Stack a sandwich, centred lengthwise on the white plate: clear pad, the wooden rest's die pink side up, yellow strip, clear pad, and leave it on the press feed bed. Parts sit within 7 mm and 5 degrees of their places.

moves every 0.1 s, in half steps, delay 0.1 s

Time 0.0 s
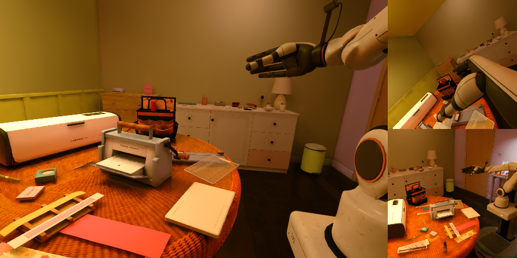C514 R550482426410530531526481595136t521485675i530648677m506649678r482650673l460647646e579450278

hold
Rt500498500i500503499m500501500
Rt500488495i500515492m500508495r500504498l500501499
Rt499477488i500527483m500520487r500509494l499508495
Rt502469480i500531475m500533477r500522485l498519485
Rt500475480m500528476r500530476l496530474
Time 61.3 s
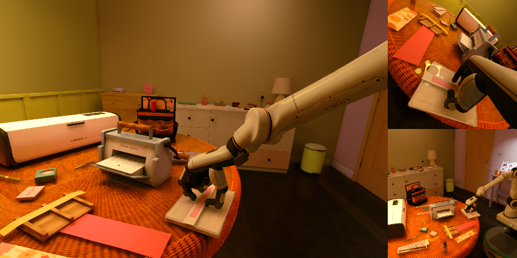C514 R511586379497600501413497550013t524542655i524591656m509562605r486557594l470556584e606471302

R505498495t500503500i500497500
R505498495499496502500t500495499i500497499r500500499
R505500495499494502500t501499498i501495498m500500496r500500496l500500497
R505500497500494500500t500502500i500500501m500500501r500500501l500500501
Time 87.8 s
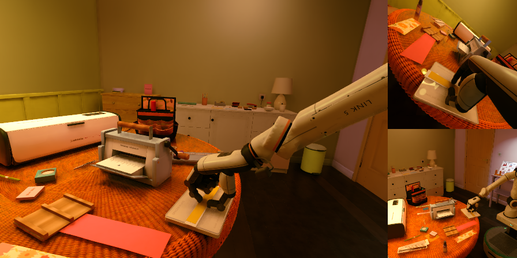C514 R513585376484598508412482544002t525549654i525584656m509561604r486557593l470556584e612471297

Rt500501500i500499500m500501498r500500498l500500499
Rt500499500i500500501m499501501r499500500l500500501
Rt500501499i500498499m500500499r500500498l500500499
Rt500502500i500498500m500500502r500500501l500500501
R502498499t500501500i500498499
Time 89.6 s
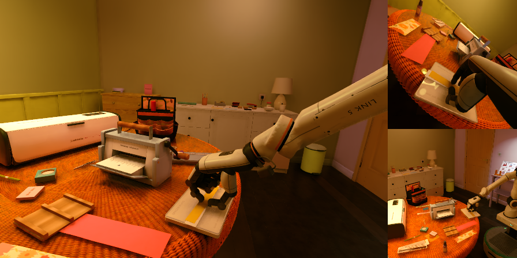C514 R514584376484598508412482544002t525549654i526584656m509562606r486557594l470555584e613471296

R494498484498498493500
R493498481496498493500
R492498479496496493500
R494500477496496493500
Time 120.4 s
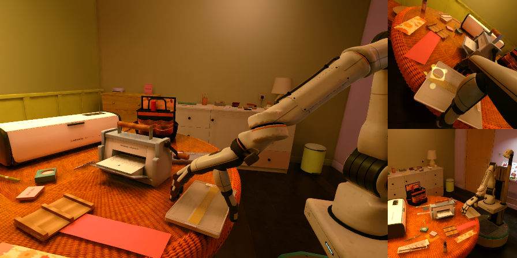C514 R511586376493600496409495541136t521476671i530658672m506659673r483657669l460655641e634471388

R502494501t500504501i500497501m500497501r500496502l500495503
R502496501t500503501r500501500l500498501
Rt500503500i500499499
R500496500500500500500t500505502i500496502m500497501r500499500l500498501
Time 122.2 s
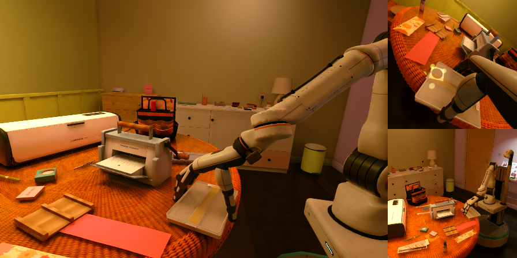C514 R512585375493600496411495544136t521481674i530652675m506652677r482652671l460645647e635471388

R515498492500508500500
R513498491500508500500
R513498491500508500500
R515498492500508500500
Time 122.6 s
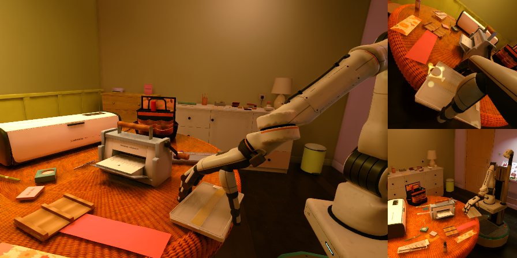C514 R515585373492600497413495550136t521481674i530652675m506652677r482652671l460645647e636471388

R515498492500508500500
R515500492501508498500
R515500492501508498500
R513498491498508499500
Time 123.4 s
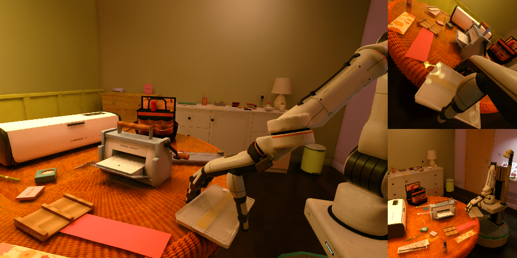C514 R520585370492600498419494558136t521481674i530652675m506652677r483652671l460645647e638471388

R502504501501502502500
R502504501501500502500
R499504502501500502500
R499506502503500505500
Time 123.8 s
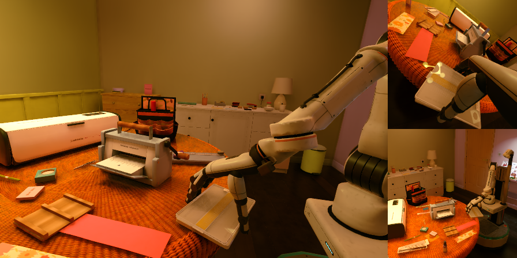C514 R520586370490599499419492559136t521481674i530652675m506652677r483652671l460645647e637471388

R502506501
R502506501501500502500i500497501r500501500
R499508502503500503500
R499508502
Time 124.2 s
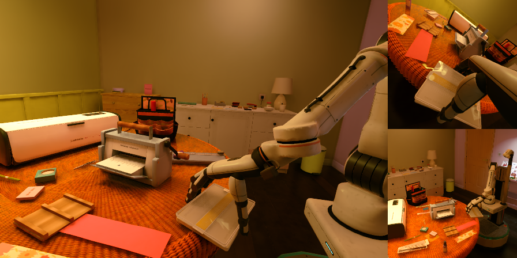C514 R520586370487599501420488559136t521480674i530652675m506651677r483652671l460645647e637471388

R499508502501500502500
hold
hold
hold
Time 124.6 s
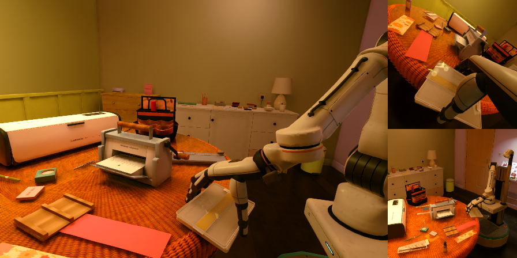C514 R519587370484599503420486558136t521480674i530653675m506651677r483653671l460645647e637471387

Rt500515504i500492503m500497501r500498501
Rt501529506i500484505m500493501r500496501
Rt501545506i500476506m500489501r500494502
Rm500489501r500494501
Rt501544506i499475506m500488501
hold
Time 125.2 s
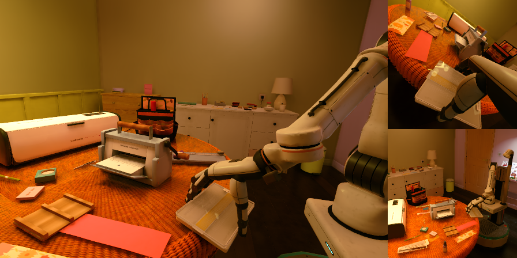C514 R519587369484599503420486558136t521483674i530652675m506649677r482651672l460645647e637471387

Rr500496501
Rm500489501r500492502
hold
R501506504
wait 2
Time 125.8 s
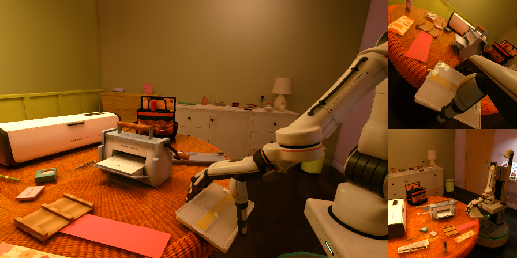C514 R519587370484599503420486558136t522482674i530652675m506649677r482650672l460645647e637471388

R499506504
R499504504499500498500
R496502505497500495500
R491500508498500493500
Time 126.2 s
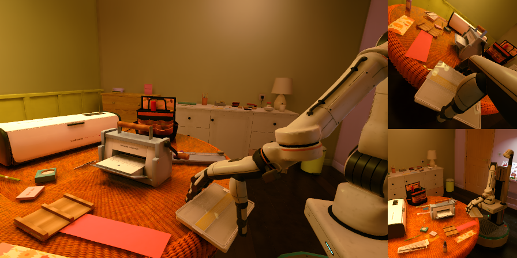C514 R519587370485599502420487558136t522482674i530652675m506649677r482649672l460645647e637471388

R491500508498500491500
R491498508496500491500t499544506
R489496509496500491500
R489494509495500490500
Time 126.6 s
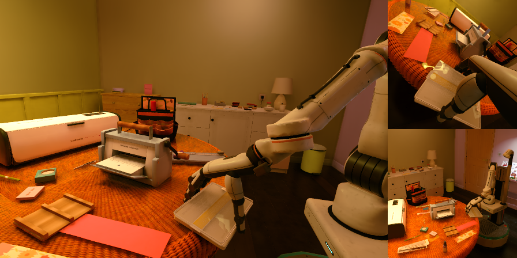C514 R518586371491600500419492559136t522482674i530652675m505648677r482649672l460645647e636471387

R490492507494500492500
R490490507496500493500
R490486507
R491482508497500497500t498544505i500476506r501493502
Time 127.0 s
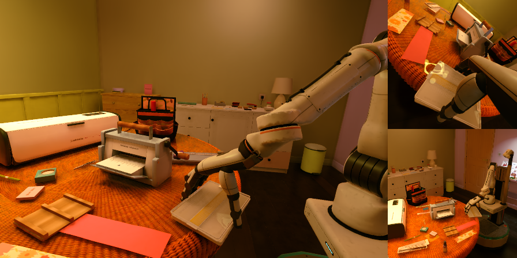C514 R516585372496600498419498559136t522482674i530652675m505648677r482649672l460645647e634471387

R493480509
R494480507
R495480503
R498486501
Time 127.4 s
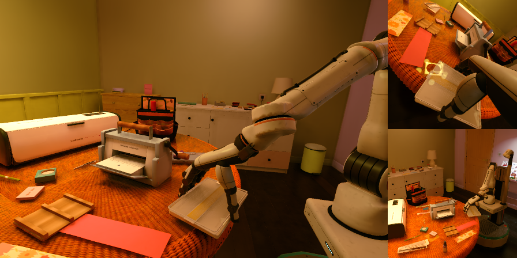C514 R514582373496600496419499559136t521483674i530652675m505649677r482650672l460645647e634471387

Rt498542505i499475506m501488501r501494501
R501496502502500499500
hold
hold
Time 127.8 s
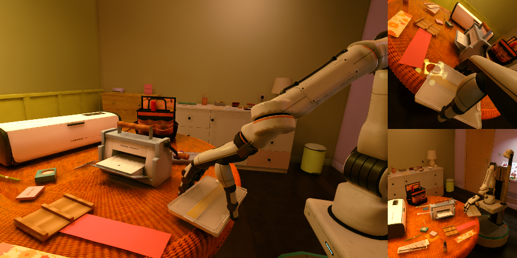C514 R514581373497600497419499559136t521483674i530652675m506649677r482650672l460645647e634471387

R499492498
R497490497500498500500
R491486493
R488484490500498500500
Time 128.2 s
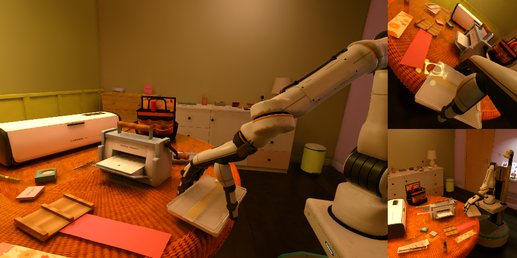C514 R513581373497600497419499558136t521483674i530652675m506649677r482650672l460645647e634471387

R485480485500496500500
R482478484500496500500
R474474480500494500500
R469474479500494500500
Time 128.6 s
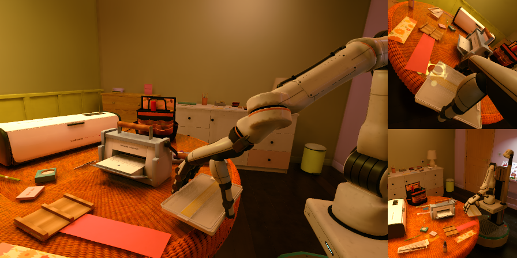C514 R509577369497600497417500556136t521483674i530652675m506649677r482650672l460645647e632472386

R461470476499492502500
R457472477499492502500
R452472480500492500500
R449474481500492500500
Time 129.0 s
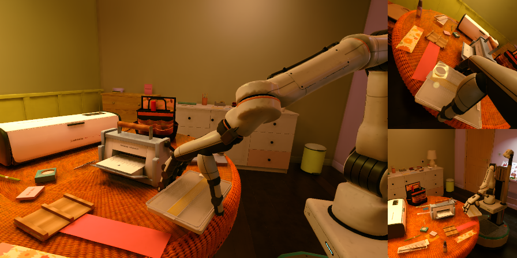C514 R500572364497600496414499551136t521483674i530652675m506649677r482650672l460645647e626473384

R446476486499492502500
R444480492499494502500
R440482497499494502500t500541505i498475506m501488501
R437486503499494502500
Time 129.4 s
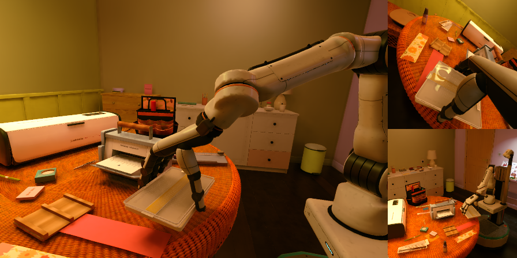C514 R487568361498600496411500546136t521483674i530652675m506649677r482650672l460645647e617475382

R435488510
R437490515501498502500
R438490520501498504500
R437490524
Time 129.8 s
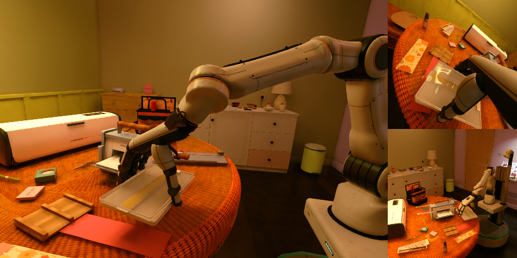C514 R473567363498600496410500544136t521483674i530652675m506649677r482650672l460645647e606480380

R438492528
R437494530
R437494532
R437494532
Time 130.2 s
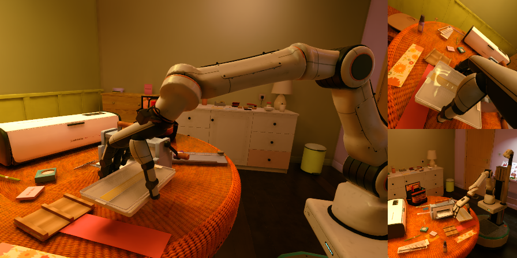C514 R461566368498600496410500543136t521483674i530652675m506649677r482650672l460645647e595486380

R439494532
R441494531
R441494533
R443494532
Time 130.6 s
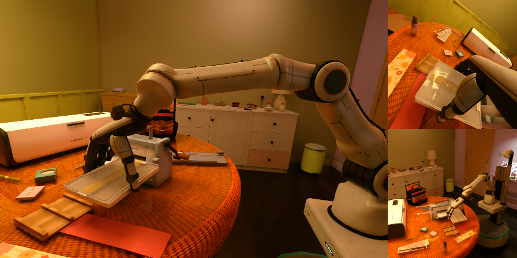C514 R445566376498600496410500543136t521483674i530652675m506649677r482650672l460645647e583495381

R450494529
R455492527499498502500
R464494525
R469494522501500502500
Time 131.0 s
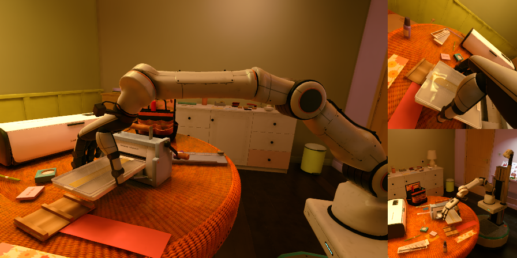C514 R434566382498600496410500543136t521483674i530652675m506649677r482650672l460645647e572507383

R477494516
R484492514
R490492514
R493494509
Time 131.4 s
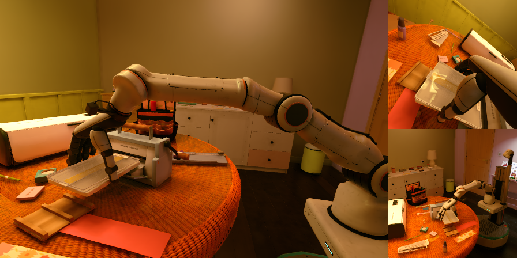C514 R429566385497600496410499543136t521483674i530652675m506649677r482650672l460645647e566516384

hold
hold
hold
hold
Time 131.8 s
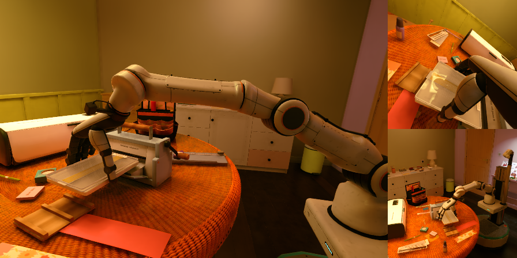C514 R428566386497600496410499543136t521483674i530652675m506649677r482650672l460645647e564518385

hold
R505494504
R505492504
hold
hold
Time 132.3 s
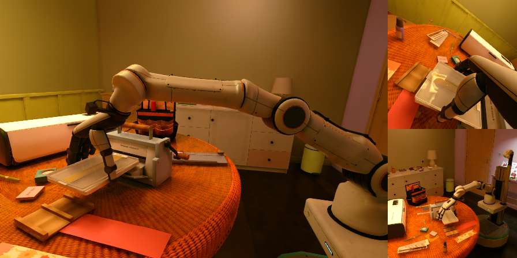C514 R428566386497600496410499543136t521483674i530652675m506649677r482650672l460645647e565518385

Rt500540506r500494502
hold
R505494504
R507494506r500493502
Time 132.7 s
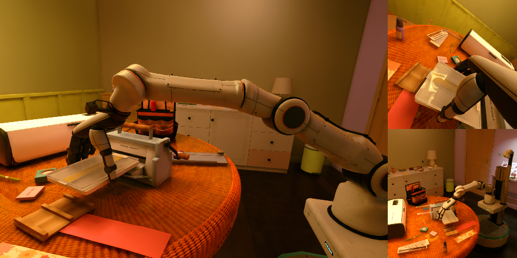C514 R428566386497600496410499543136t521483674i530652675m506649677r482650672l460645647e565518385

R507494510498500501500
R509496513495502503500
R512494518495502503500
R512494522495502503500
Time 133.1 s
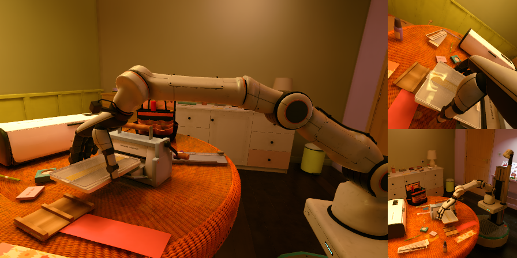C514 R429566388495600494410499544136t521482674i529652675m506649677r482650673l460645647e567514386

R514494525495502503500
R514496525496502501500
R513496520
R511498520
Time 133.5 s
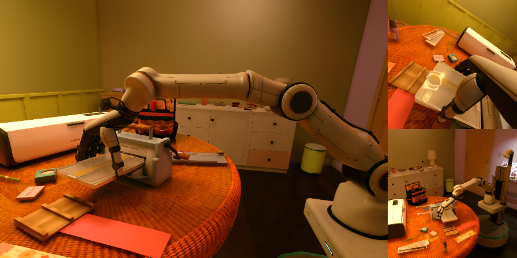C514 R431567392494599490411499545136t521482674i529652675m506649677r482650673l460645647e570508389

R511496520
R509496519500500500500
R508496515
R506496508
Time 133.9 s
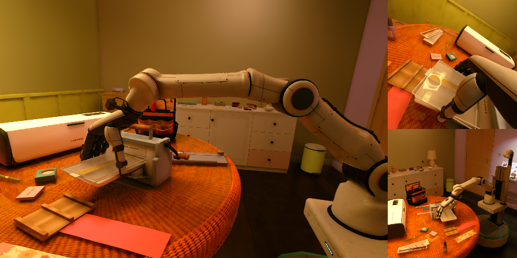C514 R433567396494599490411499545136t522482674i529652675m506649678r482650673l460645647e572506390

R505494505t497540505r501493502
hold
hold
hold
R504494499
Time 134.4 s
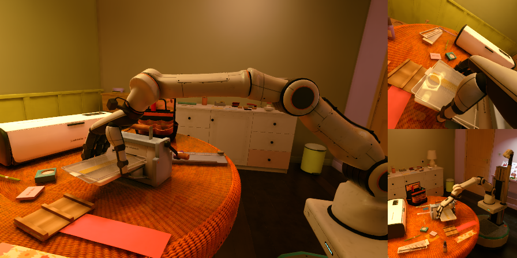C514 R433567397494599490411499545136t522483674i529652675m506649678r482650673l460645647e572506391

R503494497500496500500
R502494492
R503494490500494500500
R506494487502492501500
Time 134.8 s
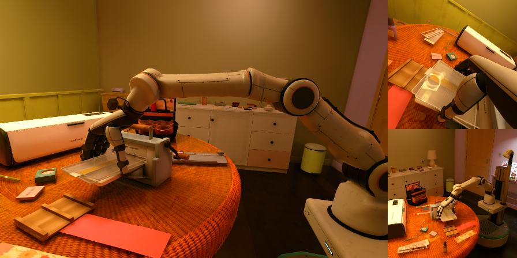C514 R433567395494599490410500543136t521483674i529652675m506649678r482650673l460645647e572506391

R506492487502490501500
R508494488499490502500
R509494490499490502500
R509492492500490500500
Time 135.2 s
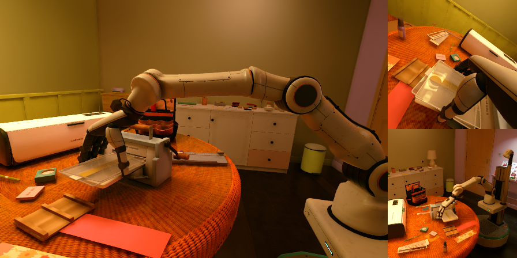C514 R434567393494599490407499536136t521483674i529652675m506649678r482650673l460645647e574504390

R507492491500490500500
R504496495498490499500
R501496498500492500500
R498494501500494500500
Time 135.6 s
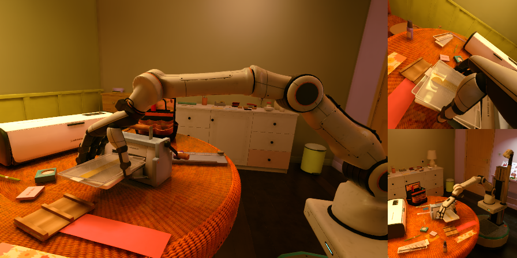C514 R435567391495599489404499529136t521483674i529652675m506649678r482650673l460645647e575503391

R496492501500494500500
R497492503500496500500
R501494504500496500500
R506494508500496500500
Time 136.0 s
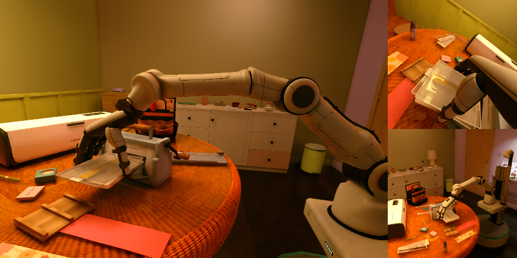C514 R434567391496599489403499525136t521483674i529652675m506649678r482650673l460645647e573505391

R509494511500496500500
R509494511500496500500
R509494511
R508494509500498500500
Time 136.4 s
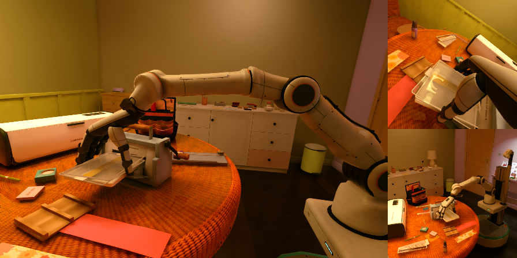C514 R435567393497599488403499522136t521483674i529652675m506649678r482650673l460645647e574504392

R507494506
hold
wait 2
R504494501
R506494502i500476506m500488501
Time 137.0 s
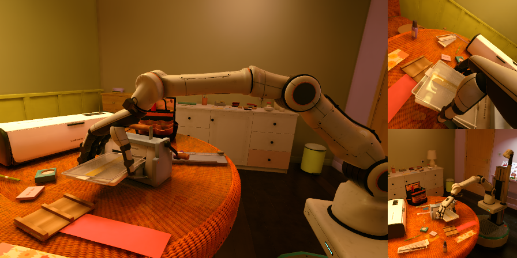C514 R436567393497599488402499522136t521483674i529652675m506649678r482650673l460645647e575503393

R506494500
R507494498
R507494496
R505492495
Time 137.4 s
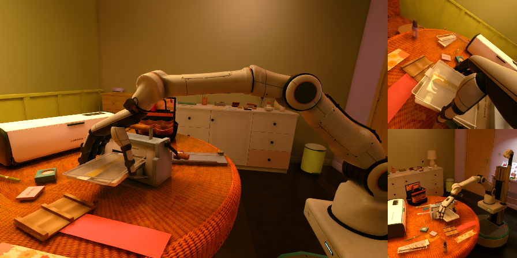C514 R436567393497599488402500522136t520483674i530652675m506649678r482650673l460645647e575502393

R506492493
R504494493502502501500
R504496493
R504496493500502500500
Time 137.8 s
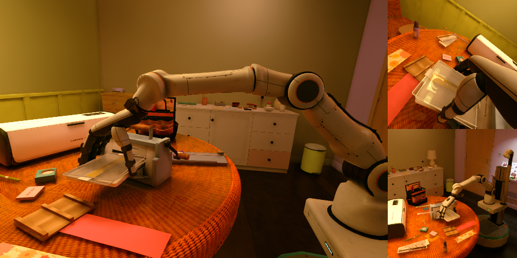C514 R437567392496599489402499522136t519483674i530652675m506649678r482650673l460645647e576501392

R505494495500502500500t501539506
R505494495500504500500
R505494495
R503494497
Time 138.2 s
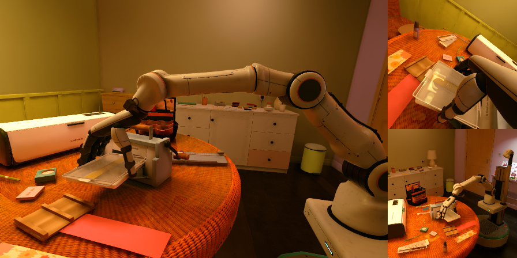C514 R437567390496599489403499523136t519482674i530652675m506649678r482650673l460645647e577501392

R502494499
Rt502540506
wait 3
R504494499t503540506i498476506r500493501
R505494497502502501500
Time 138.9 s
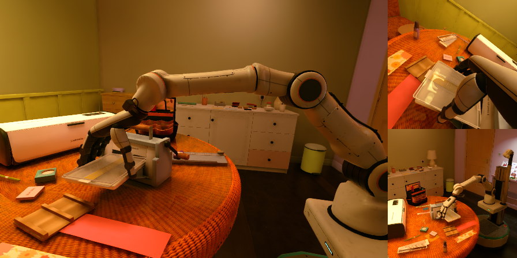C514 R437567390496599488403499524136t520482674i530651676m506648678r482650673l460645647e577501391

R503494497
R503494497500504500500
R505494497
R505494497
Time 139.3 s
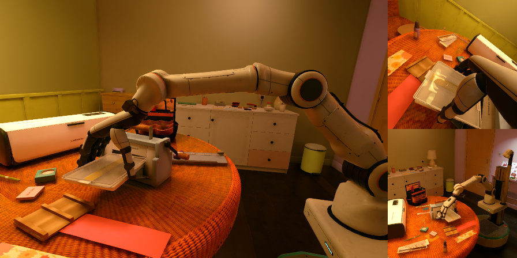C514 R437567389496599489403499524136t520482674i530652676m506648678r482650673l460645647e577500391

hold
hold
Rt504540506
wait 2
R502494501500504500500
R499494502500506500500
R496494505
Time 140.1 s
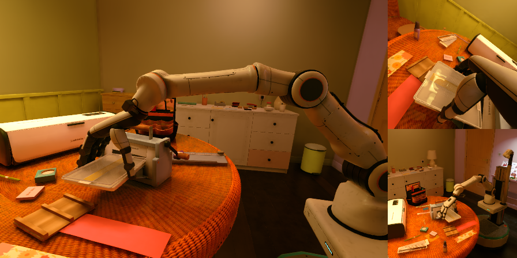C514 R438567388496599489403499524136t520482674i530652676m506648678r482650673l460645647e577500391

R494494507502508501500
R493494509502510501500
R493494509500512500500
R492494512500512500500
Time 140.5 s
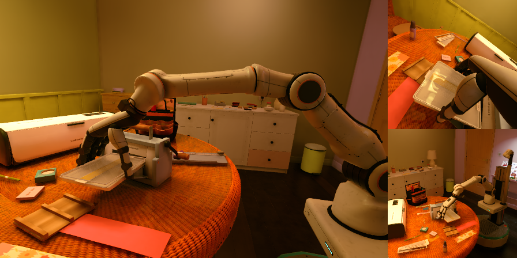C514 R436567390495599489404499529136t522482674i530652676m505648678r482649673l460645647e576502390

R494494513502512501500
R494494513502512501500
R494494513502512501500
R498494514502510501500t499540506m501489501
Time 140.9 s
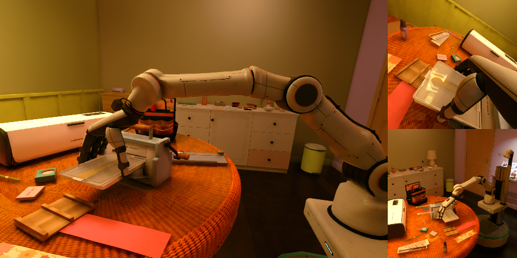C514 R434567392494599489407499537136t523482674i530652676m505648678r482649673l460645647e574504390

R501494513500508500500
R502494515500506500500
R502496515501506498500
R503496511
